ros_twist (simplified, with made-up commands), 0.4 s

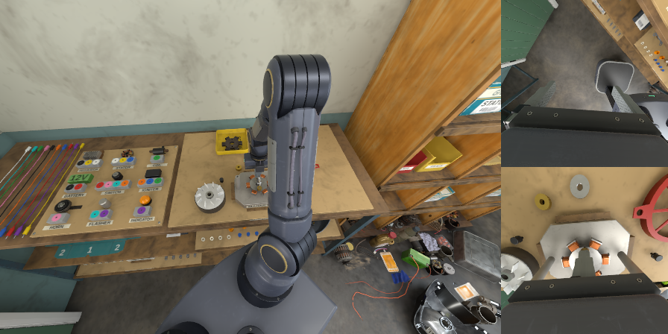R 342 -385 96, 0 0 -100, -60 -80 0, 0. L 325 441 326, 0 0 -100, 0 -100 0, 110. Base. Head -43 52. Camera 26 -50 739, 45 -42 -79, -68 -73 0

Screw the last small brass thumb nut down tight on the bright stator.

right_twist: {linear: {x: 0.036, y: -0.002, z: 0.001}, angular: {x: -0.23, y: 0.20, z: 0.00}}
right_gripper: {position: 0.000}
left_twist: {linear: {x: -0.003, y: 0.001, z: 0.000}, angular: {x: 0.00, y: 0.00, z: 0.00}}
left_gripper: {position: 0.110}
cmd_vel: {linear: {x: -0.001, y: 0.000}, angular: {z: -0.002}}
head: {pan: 0.00, tilt: 0.00}
